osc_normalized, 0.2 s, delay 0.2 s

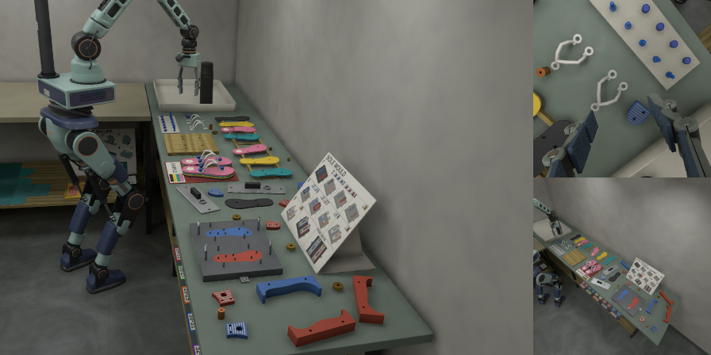R 502 -84 892, 0 -1 -100, -54 84 0, 66. Base. Camera -1003 -2011 1559, 67 61 -41, 70 -71 8

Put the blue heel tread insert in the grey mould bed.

[0.072, 0.098, -0.091, -0.004, 0.009, 0.166, 0.05, 0.000, 0.000, 0.000]
